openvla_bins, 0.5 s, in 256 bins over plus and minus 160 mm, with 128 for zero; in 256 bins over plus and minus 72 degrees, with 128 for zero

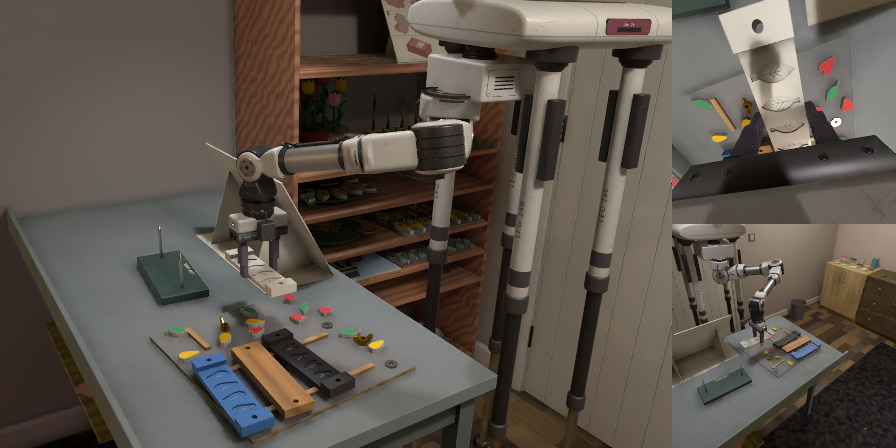R -160 92 1326, -3 94 35, 84 -16 52, 56. Base. Camera 677, 3 -94 -35

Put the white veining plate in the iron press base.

61 95 181 128 132 130 108 128 128 128
